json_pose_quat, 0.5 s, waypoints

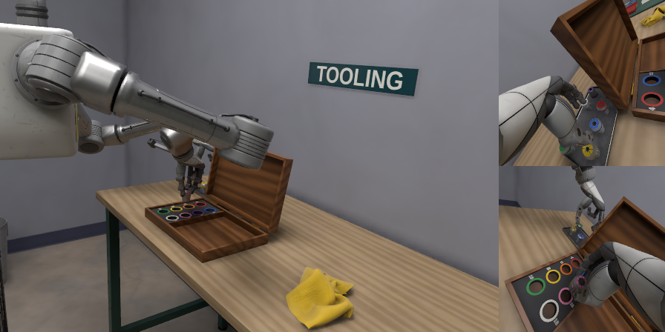R 468 88 110, -4 7 -100, 81 58 1, 24, tips 15 29 134, 25 69 136, 7 70 135, -11 47 60. L 641 284 106, 6 -13 -99, -79 60 -12, 57, tips 13 -14 133, 26 -88 135, 6 -87 135, -11 -43 71. Base. Camera 21 -1076 534, 49 84 -26, 87 -49 7
{"right": {"position": [0.468, 0.088, 0.110], "rotation": [0.031, -0.456, -0.889, -0.022], "gripper": 0.024, "thumb": [0.015, 0.029, 0.134], "index": [0.025, 0.069, 0.136], "middle": [0.007, 0.070, 0.135], "ring": [-0.011, 0.047, 0.060]}, "left": {"position": [0.641, 0.284, 0.106], "rotation": [0.004, 0.442, -0.894, 0.070], "gripper": 0.057, "thumb": [0.013, -0.014, 0.133], "index": [0.026, -0.088, 0.135], "middle": [0.006, -0.087, 0.135], "ring": [-0.011, -0.043, 0.071]}, "base": [0.000, 0.000, 0.000]}

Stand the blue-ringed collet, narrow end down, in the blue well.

{"right": {"position": [0.466, 0.084, 0.073], "rotation": [-0.001, -0.453, -0.892, 0.000], "gripper": 0.009, "thumb": [0.015, 0.052, 0.127], "index": [0.024, 0.058, 0.132], "middle": [0.006, 0.059, 0.131], "ring": [-0.012, 0.047, 0.060]}, "left": {"position": [0.647, 0.276, 0.072], "rotation": [0.002, 0.438, -0.899, 0.000], "thumb": [0.012, -0.014, 0.133]}}
